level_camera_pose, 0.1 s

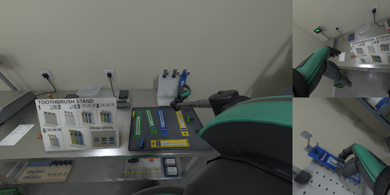R 304 443 694, -2 -10 100, 100 -5 1, 21, tips 15 22 125, 24 58 126, 7 59 125, -10 43 56, -22 42 51. L -487 118 153, 0 100 0, 52 0 -85, 96, tips 15 12 123, 21 -106 124, 4 -106 125, -13 -107 122, -28 -104 102. Base. Head -31 39. Camera 603, 0 63 78, 100 0 0
R576611424498490600600495501021t500500500i500500500m500500500r500500500l500500500 L378529288500600500552500415096t500500500i500500500m500500500r500500500l500500500 B500500500 E500500

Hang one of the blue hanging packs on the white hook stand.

R576611424498490600600495501006t501512498i499493498m500495498
